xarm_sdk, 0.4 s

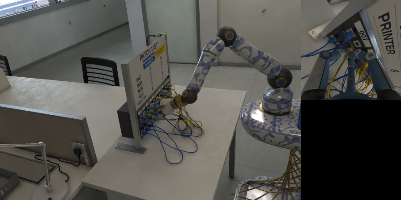R 648 252 182, 85 -2 -53, 24 -87 42, 4, tips 0 -14 145, 2 1 139, -11 8 145. Base. Camera 61 1359 938, 41 -78 -47, -90 -41 -12
arm.set_servo_cartesian([647.9, 251.6, 182.3, 141.9, -47.3, 45.5])
arm.set_gripper_position(24)
arm.move_thumb(0.0, -14.1, 144.7)
arm.move_index(1.7, 0.6, 138.9)
arm.move_middle(-11.5, 8.0, 145.4)
base.move(0.0, 0.0, 0.0)

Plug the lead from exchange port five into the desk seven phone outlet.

arm.set_servo_cartesian([656.7, 247.9, 185.4, 139.9, -48.4, 46.3])
arm.set_gripper_position(0)
arm.move_thumb(-1.0, 0.8, 135.9)
arm.move_index(-0.3, -0.4, 138.0)
arm.move_middle(2.9, -9.9, 133.1)
base.move(0.1, -0.1, 0.0)
